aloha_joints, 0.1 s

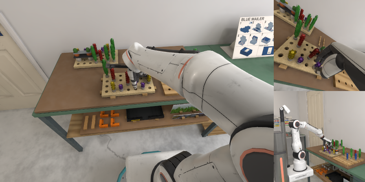R joints -18 -12 127 -40 40 37, 530 109 108, 0 0 -100, 99 -17 0, 17, tips 21 47 176, 34 84 178, 9 86 178, -14 61 80, -31 59 72. Torso joints 326. Base. Camera 18 149 629, 65 -7 -76, -10 -100 0
[-0.315, -0.208, 2.225, -0.695, 0.695, 0.654, 0.12, 0.021, 0.047, 0.176, 0.034, 0.084, 0.178, 0.009, 0.086, 0.178, -0.014, 0.061, 0.080, -0.031, 0.059, 0.072, 0.326, 0.000, 0.000, 0.000]

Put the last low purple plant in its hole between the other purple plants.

[-0.307, -0.199, 2.223, -0.691, 0.684, 0.653, 0.02, 0.022, 0.055, 0.174, 0.033, 0.080, 0.176, 0.009, 0.082, 0.176, -0.014, 0.061, 0.079, -0.030, 0.059, 0.073, 0.326, 0.000, 0.000, 0.000]
